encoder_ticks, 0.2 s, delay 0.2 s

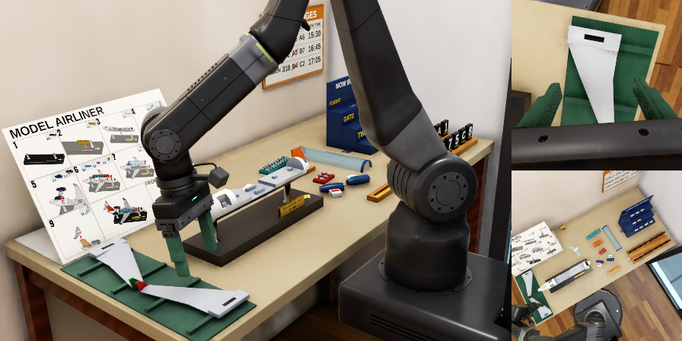R joints -53 34 95 7 60 34, 340 304 98, -17 -5 -98, -25 97 0, 84. Torso joints 422. Base. Camera -334 923 596, 61 -71 -36, -77 -64 -4
1446,2432,3126,2130,2731,2437,84,422,0,0,2048

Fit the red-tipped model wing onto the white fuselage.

1446,2476,3144,2138,2666,2425,84,422,0,0,2048
